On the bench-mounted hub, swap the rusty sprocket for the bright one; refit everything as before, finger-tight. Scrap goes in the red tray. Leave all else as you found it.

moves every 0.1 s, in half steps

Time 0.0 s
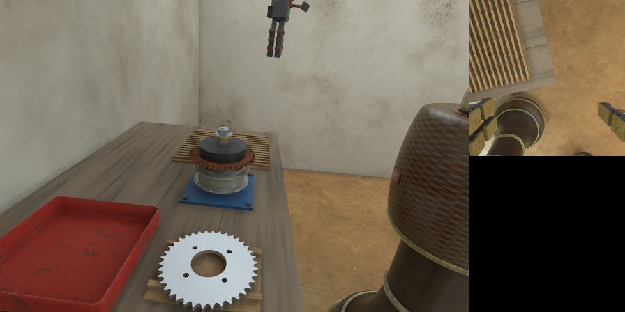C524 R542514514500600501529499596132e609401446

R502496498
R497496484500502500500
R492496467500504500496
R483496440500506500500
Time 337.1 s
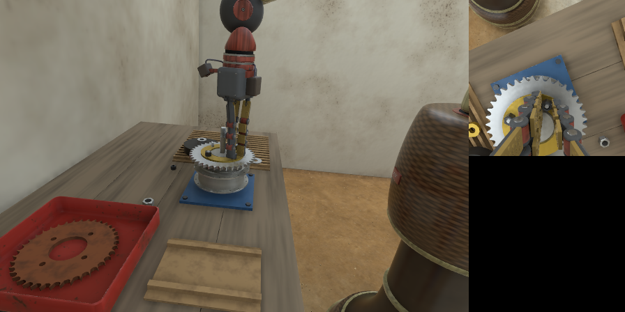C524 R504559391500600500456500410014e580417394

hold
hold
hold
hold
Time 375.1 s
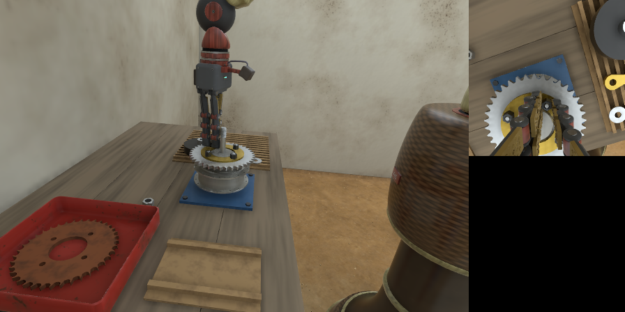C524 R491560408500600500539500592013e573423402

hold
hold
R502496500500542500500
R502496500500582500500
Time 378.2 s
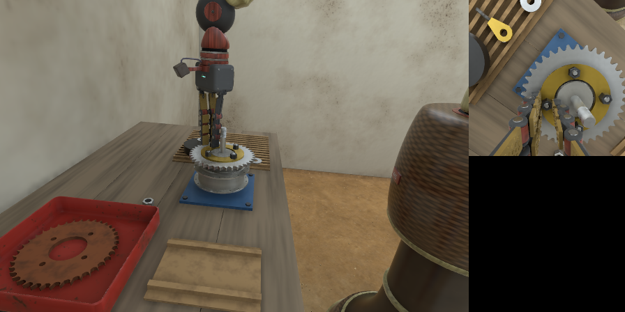C524 R491560408500600500558500419018e572424402

hold
hold
hold
R504480501
R504458501
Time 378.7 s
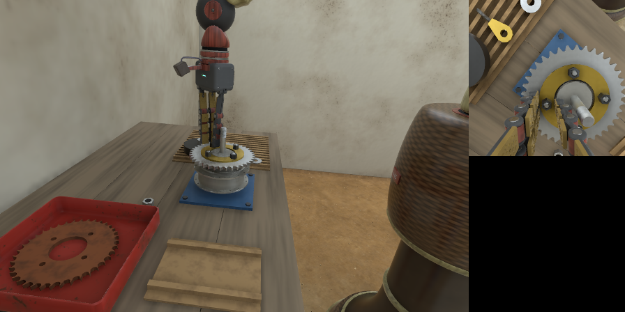C524 R491558408500600500558500419022e573423402

R502430502
R501416504500498500504
R496418521500492500500
R491438542500484500509
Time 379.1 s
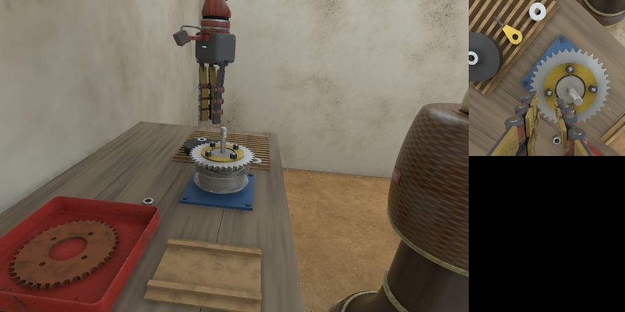C524 R490543410499600500561500421022e578416403

R486484568500480498500
R481522587500478498514
R480548595500478500500
R479550597500478502510
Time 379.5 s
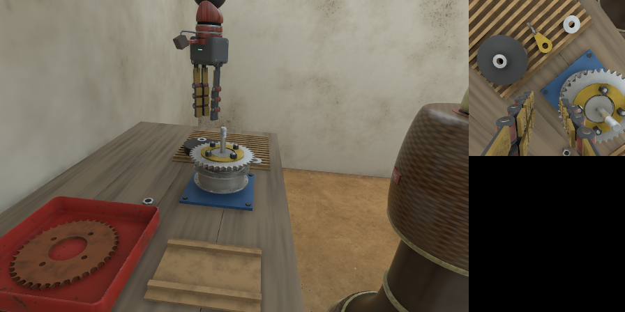C524 R486548427500600499572500431037e574420410

R480546595500478502500
R482546595502478502506
R482546593502480502500
R483548588500480502500
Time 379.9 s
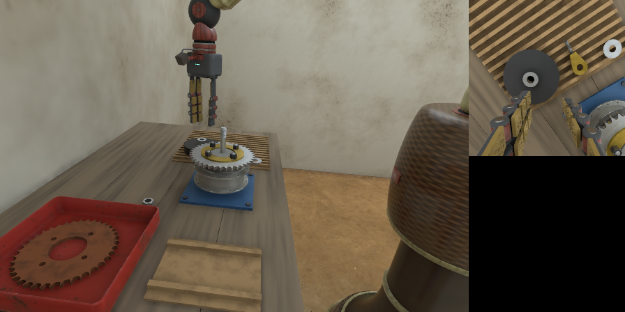C524 R481558446500600500582500442045e568431420

R487552565500482502500
R493554540500484502500
R498546514
R501532504502496502500
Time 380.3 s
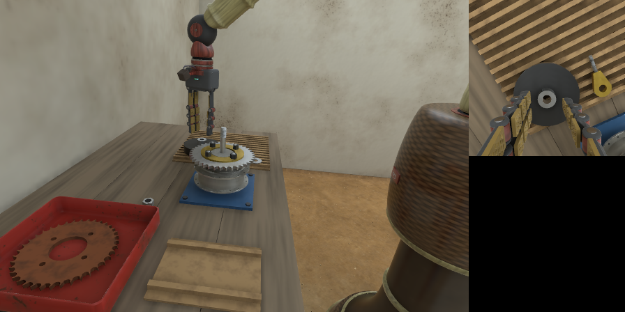C524 R480568453500600499587499450045e564441426

R504516499
hold
hold
hold
hold
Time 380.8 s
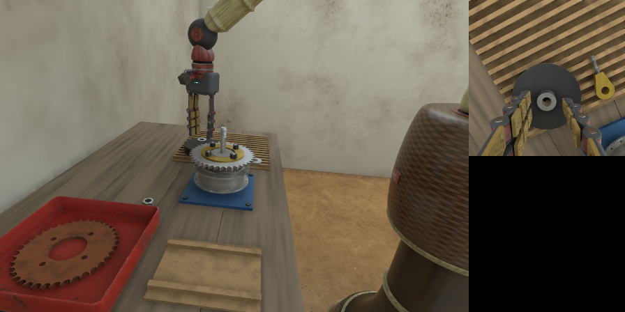C524 R480570453500600500587500450045e564442426

R502508500
R502516502500502500500
R502522502
R502520502
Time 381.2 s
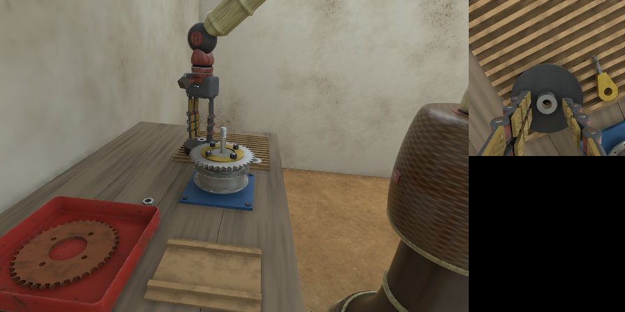C524 R479573453500600500586500449045e563444426

R504514499
R504506499
R502500502
hold
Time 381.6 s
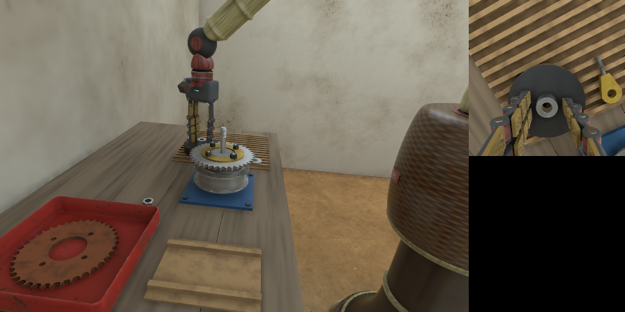C524 R480576453500600500586500450045e562446427

R502498502500500500476
hold
hold
hold
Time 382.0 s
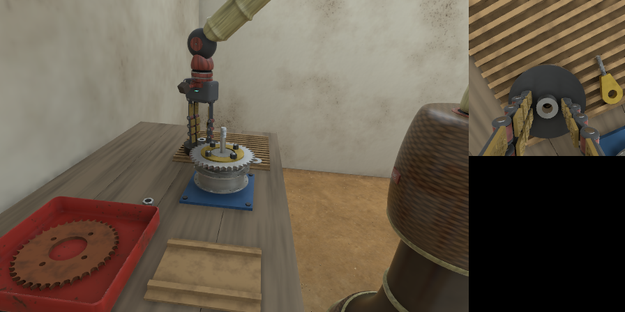C524 R480576453500600500586500450039e562446427

hold
hold
hold
hold
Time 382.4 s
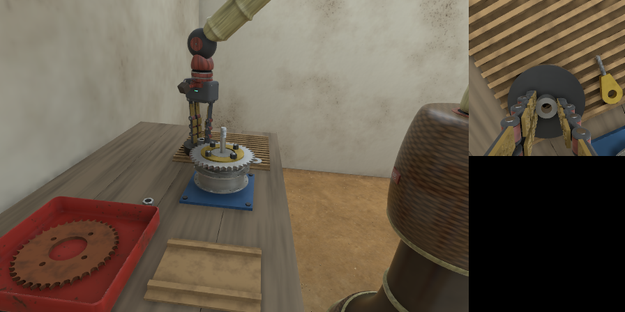C524 R480576453500600500586500450028e562446427

hold
R502496502500500502504
hold
hold
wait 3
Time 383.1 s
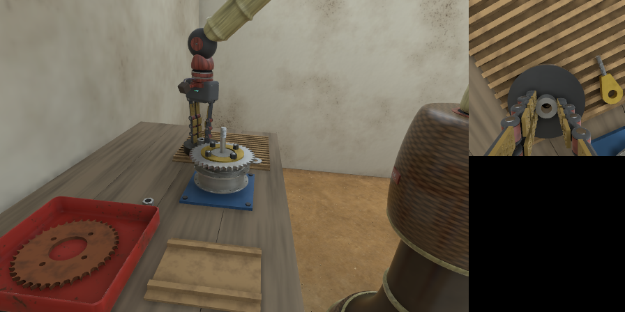C524 R480576453500600500586500449028e562446427

R502482500
R504464499
R503436495500494500500
R508420488498490500500
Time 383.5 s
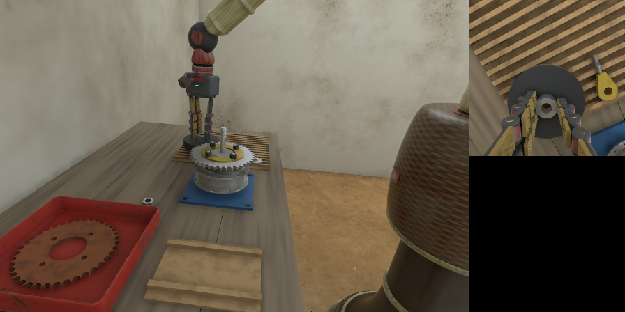C524 R480570453499600500587501451028e564441426

R511410472498486500500
R520410452500484498500
R525420433500482498500
R530432418500484498500
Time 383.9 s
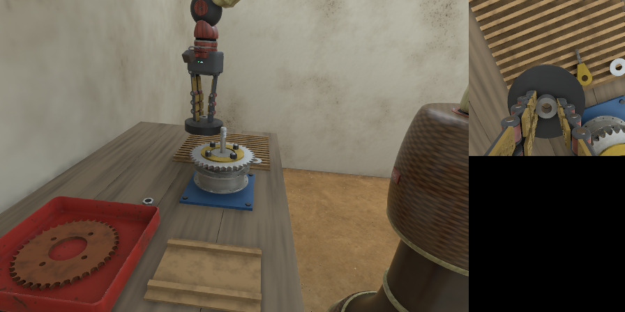C524 R483553444499600500592501460028e570428420

R533442411500484498500
R533442409500484498500
R533444411498484498500
R533444411498486498500
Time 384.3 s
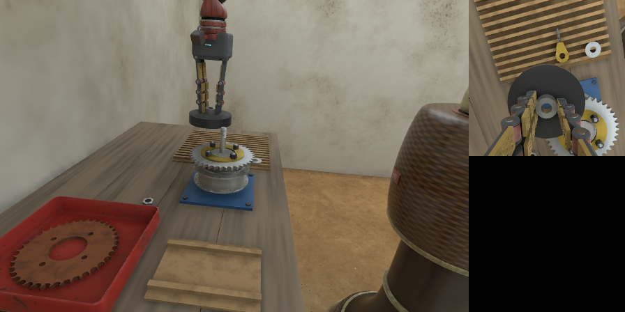C524 R489542426499600500596501471028e577417410

R533444411498486500500
R533446409500484500500
R533460409500482498500
R530478416500482498500
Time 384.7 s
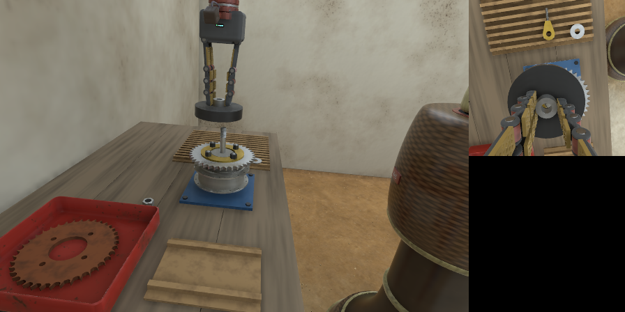C524 R495533407499600501598501481028e585408401

R521514444498484498500
R512540474498488500500
R506548497
R502532502
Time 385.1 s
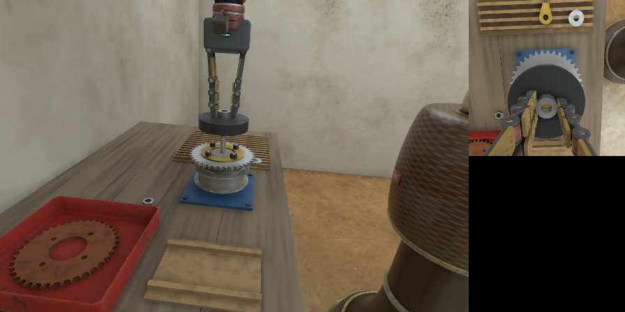C524 R498539399500600500599500490028e584410398

R502510502
R506500499500500500500
hold
hold
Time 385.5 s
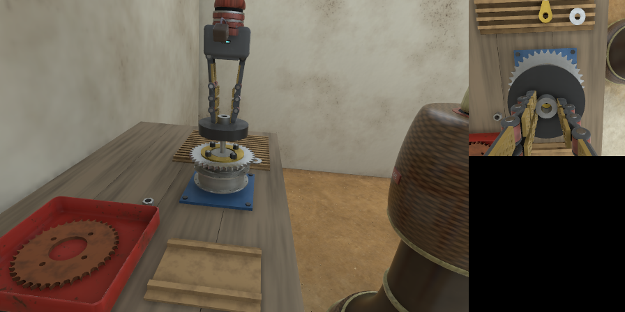C524 R498541399500600500599500490028e584410398

hold
hold
hold
R503498504
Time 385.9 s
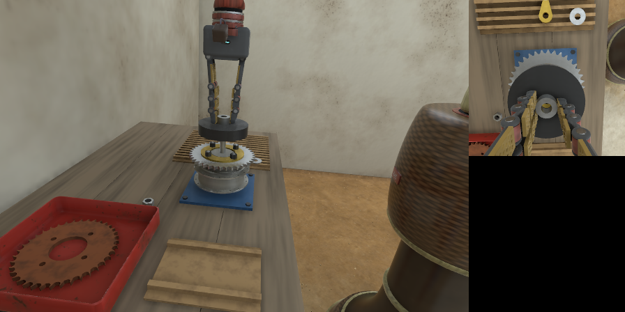C524 R498541399500600500599500490028e583410398

R503502504
R503506504
R502508502
R504508501
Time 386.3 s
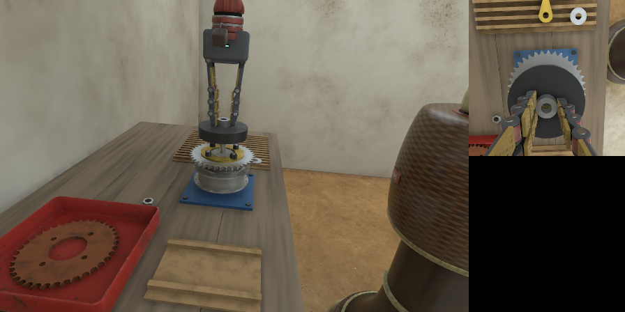C524 R497543400500600500599500490028e583411398

R504508501
R502508502
R502508502
R502508502
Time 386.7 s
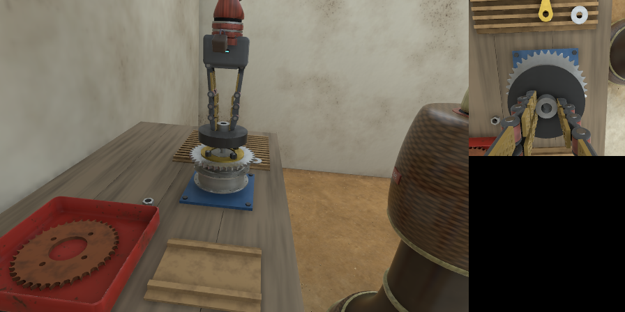C524 R497546400500600500599500490028e582412398

R504508501
R504508501
R504508501
R502508502
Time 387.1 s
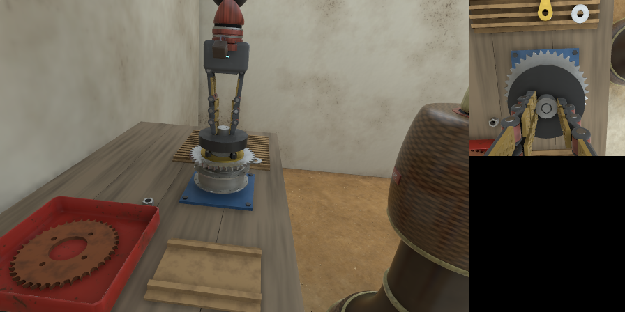C524 R498548400500600500599500490028e581414398

R502508502
R502508502
R502508502
R502506502
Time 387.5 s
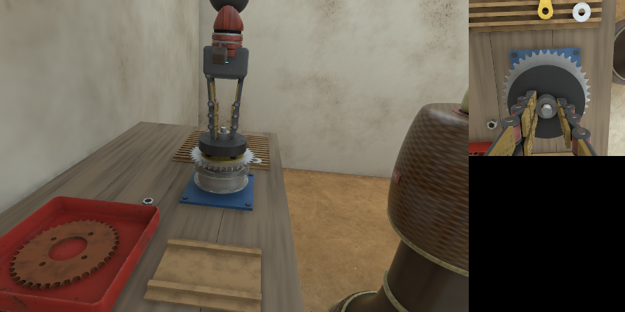C524 R498551400500600500599500490028e580415398

R502506502
R502508502
R502508502
R502508502
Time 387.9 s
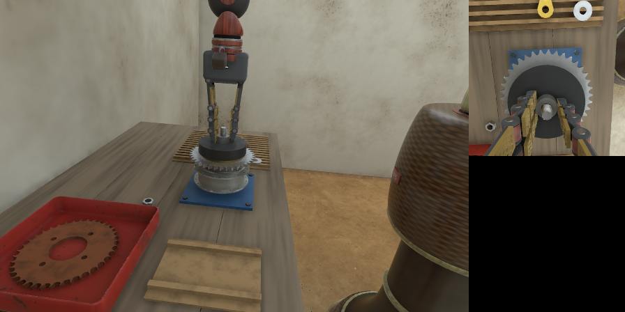C524 R498553400500600500599500490028e579416398

R502508502
R502506502
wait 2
R502498502500500500516
hold
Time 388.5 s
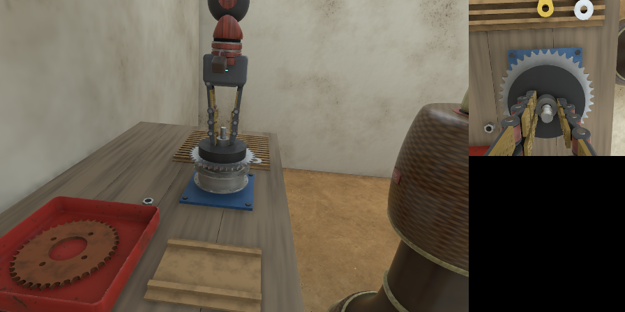C524 R498555400500600500599500490028e578417398

hold
hold
hold
hold
